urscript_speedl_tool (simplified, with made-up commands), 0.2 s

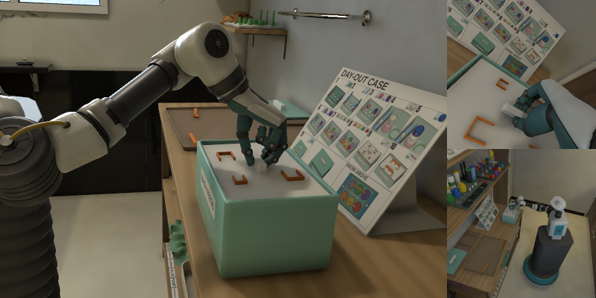R 76 257 670, 1 100 2, 99 -1 15, 10, tips 15 33 125, 25 57 126, 7 59 125, -10 43 56, -22 42 51. Base. Camera 1186, 2 34 94, 100 -4 0

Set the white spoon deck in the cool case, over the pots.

speedl(in_tool([-0.001, 0.006, 0.063, 0.04, 0.02, 0.00]), a=5)
rq_move(255)
set_thumb([0.000, 0.000, 0.000])
set_index([0.000, 0.000, 0.000])
set_middle([0.000, 0.000, 0.000])
set_ring([0.000, 0.000, 0.000])
set_little([0.000, 0.000, 0.000])
set_base([0.000, 0.000, 0.00])
